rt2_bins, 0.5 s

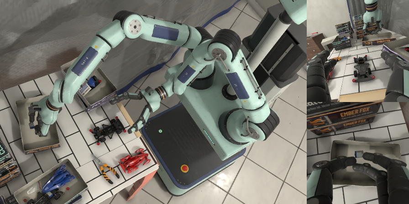R 850 -260 74, 44 -12 -89, -26 -97 0, 2, tips 0 -15 160, 15 22 163, -15 -3 156. L 515 -120 115, 98 0 -22, -4 -99 -15, 140, tips 0 78 176, 15 -91 178, -15 -77 178. Camera 978 395 1547, -38 -31 -87, -83 52 17

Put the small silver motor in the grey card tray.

0 128 128 128 128 128 128 255 128 128 128 128 128 128 128 128 128 128 128 128 128 128 128 25 128 128 128 128 133 128 128 128 128
